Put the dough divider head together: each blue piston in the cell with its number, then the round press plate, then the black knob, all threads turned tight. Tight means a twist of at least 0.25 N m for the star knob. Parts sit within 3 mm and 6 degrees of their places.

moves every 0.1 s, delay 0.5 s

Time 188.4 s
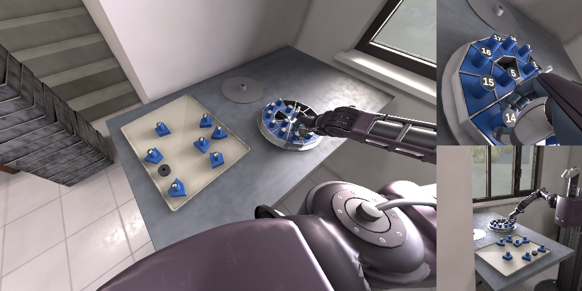C558 R577613330501600498502502600019t513523605i520554605m506554605r492535550l482534546e613544257 E480557

Rt500500501i500499500m501500500
Rt500498500i500502500m501502500
Rt500496500i500505500m500504500
Rt500496500i500505500m500505500
Rt500496500i500503500r500500501
Rt500498500r500500502l500500501
Rr500500503
Ri500501500r500500502l500500501
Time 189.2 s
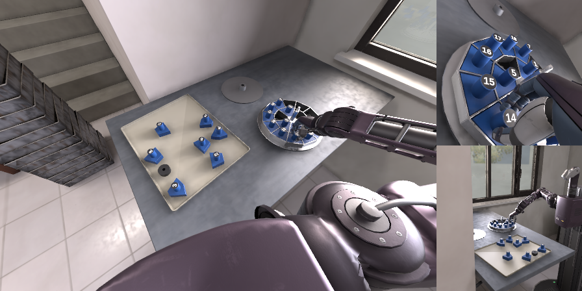C558 R577614330501600498502502600023t513521605i520557605m505557605r492535550l482534546e613544257 E480557

Rr500500502l500500501
Rl500500501
Rl500500501
R498493500r500499501l500500501
R498483500l500500501
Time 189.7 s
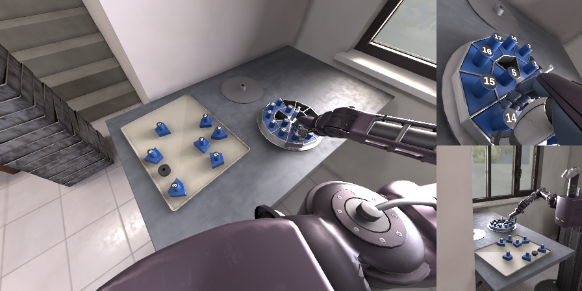C558 R577614330501600498502502600030t513517605i520560605m505560605r492535553l482534547e613544257 E480557

R488474501r500499502l500499502
R470472503500499500500
R452478505500497500500
R441489507500495500500
R436496508500493500500
R434499507500493500500
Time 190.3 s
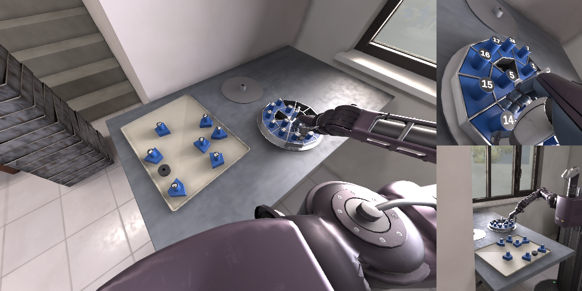C558 R577609330501600498502502600030t513517605i520561605m505560605r492534555l482534548e613544256 E480557

R433500506500492500500
R433500506501492500500
R434500507501492501500e460515555
R434500507500493501500e455505553
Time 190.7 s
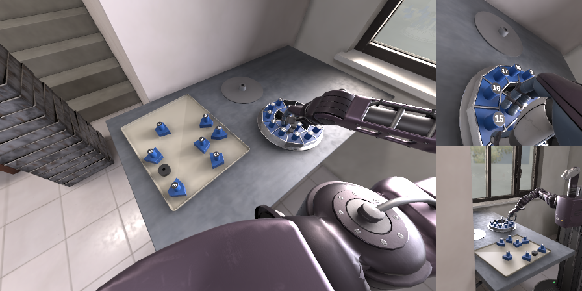C558 R558602332501600498498502600030t513517605i520561605m505560605r492534556l482533550e610548272 E480557

R434499506500493500500e450495550
R434499506500493500500e447485545
R434500506501492501500
R434500506501492501500
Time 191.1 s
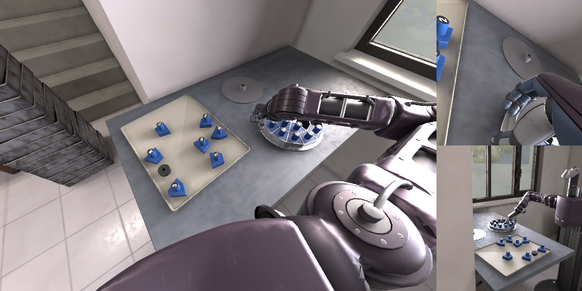C558 R531602335501600499487501599030t513517605i520561605m505560605r492534556l482533550e597555295 E480557

R434499505500492501500
R434499506500492501500
R435499506501492501500
R434500506501493501500
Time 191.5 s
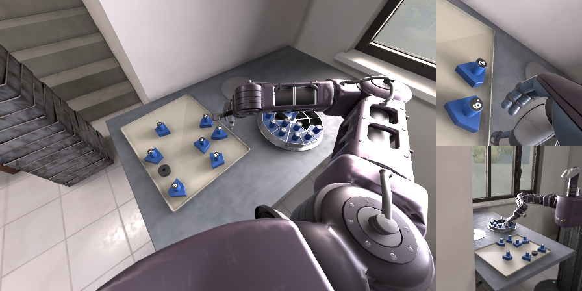C558 R502602339501600499476501597030t513517605i520561605m505560605r492534556l482533550e575552314 E480557

R434500505501493501500
R435500505501493501500
R442502505501494501500
R452507504
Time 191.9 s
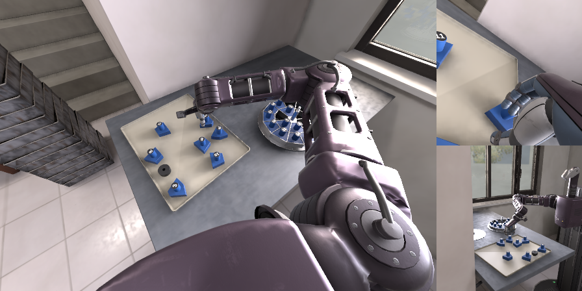C558 R476602341501600499465501594030t513517605i520561605m505560605r492534556l482533550e552553323 E480557

R467511503
R483512501
R495509500
R500504499
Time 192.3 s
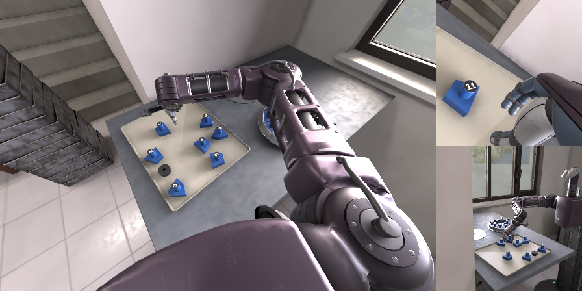C558 R450602344500600500457500590030t513517605i520561605m505560605r492534556l482533550e529555324 E480557

hold
hold
hold
R499500499
